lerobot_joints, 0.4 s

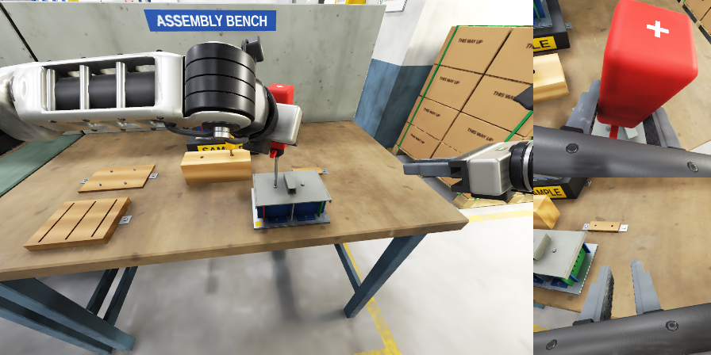R joints 80 93 -73 134 -98 39 17, 436 -262 160, 73 42 -54, 50 -87 0, 21. L joints 101 28 -83 121 -129 82 78, 473 -1 201, 77 -27 -58, -33 -94 0, 42. Torso joints 337. Base. Camera 127 4 371, 78 4 -63, 5 -100 0
{"right_j1.pos": 80.3, "right_j2.pos": 93.3, "right_j3.pos": -72.6, "right_j4.pos": 133.6, "right_j5.pos": -98.5, "right_j6.pos": 39.4, "right_j7.pos": 17.1, "right_grip.pos": 19, "left_j1.pos": 100.7, "left_j2.pos": 27.5, "left_j3.pos": -83.3, "left_j4.pos": 121.5, "left_j5.pos": -129.0, "left_j6.pos": 81.6, "left_j7.pos": 77.7, "left_grip.pos": 38, "t1.pos": 336.8, "forward.pos": 0.0, "left.pos": 0.0, "turn_left.pos": 0.0}

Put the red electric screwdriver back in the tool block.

{"right_j1.pos": 80.2, "right_j2.pos": 93.4, "right_j3.pos": -72.7, "right_j4.pos": 133.7, "right_j5.pos": -98.7, "right_j6.pos": 39.3, "right_j7.pos": 17.2, "right_grip.pos": 19, "left_j1.pos": 104.0, "left_j2.pos": 34.4, "left_j3.pos": -79.5, "left_j4.pos": 120.2, "left_j5.pos": -124.1, "left_j6.pos": 86.2, "left_j7.pos": 75.4, "left_grip.pos": 29, "t1.pos": 337.7, "forward.pos": -0.1, "left.pos": 0.0, "turn_left.pos": 0.0}
